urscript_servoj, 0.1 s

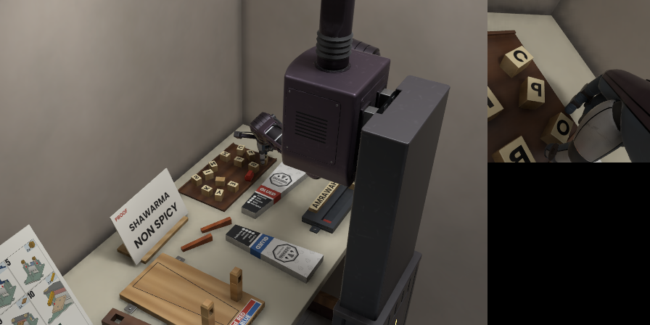R joints 8 4 25 78 -29 -62 53, 421 -392 33, 0 0 -100, 34 -94 0, 25, tips 13 13 105, 13 66 105, 5 36 62, -8 34 55, -18 32 50. Torso joints 842. Base. Camera -364 965 1151, 43 -68 -59, -85 -53 -1
servoj([0.1476, 0.0653, 0.4347, 1.3640, -0.5034, -1.0880, 0.9207])
rq_move(176)
set_thumb([0.013, 0.013, 0.105])
set_index([0.013, 0.066, 0.105])
set_middle([0.005, 0.036, 0.062])
set_ring([-0.008, 0.034, 0.055])
set_little([-0.018, 0.032, 0.050])
set_torso([0.842])
set_base([0.000, 0.000, 0.0000])

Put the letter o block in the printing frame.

servoj([0.1438, 0.0773, 0.4155, 1.3571, -0.4955, -1.0907, 0.9397])
rq_move(199)
set_thumb([0.013, 0.018, 0.105])
set_index([0.013, 0.061, 0.105])
set_base([0.000, 0.000, 0.0003])
